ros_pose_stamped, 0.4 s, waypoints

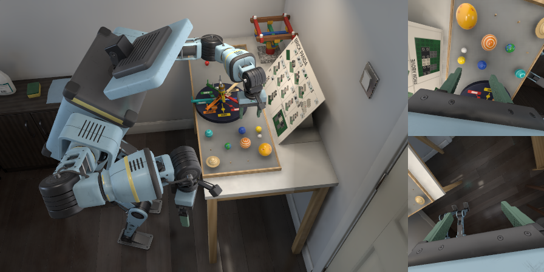R 445 -400 321, 0 0 -100, 0 -100 0, 110. L 579 158 136, -1 0 -100, -96 -28 1, 64. Base. Camera 606 -919 1299, -13 62 -77, 98 18 -3
right_pose: {position: {x: 0.4447, y: -0.4002, z: 0.3205}, orientation: {x: 1.000, y: 0.000, z: 0.000, w: 0.001}}
right_gripper: {position: 0.1100}
left_pose: {position: {x: 0.5787, y: 0.1584, z: 0.1355}, orientation: {x: 0.801, y: -0.599, z: -0.003, w: 0.004}}
left_gripper: {position: 0.0636}
base: {forward: 0.0000, left: 0.0000, turn_left: 0.000}

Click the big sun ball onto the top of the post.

right_pose: {position: {x: 0.4446, y: -0.4003, z: 0.3206}, orientation: {x: 1.000, y: 0.000, z: 0.000, w: 0.000}}
left_pose: {position: {x: 0.6623, y: 0.0608, z: 0.0834}, orientation: {x: 0.801, y: -0.599, z: -0.001, w: 0.001}}
base: {forward: -0.0001, left: 0.0002, turn_left: 0.000}
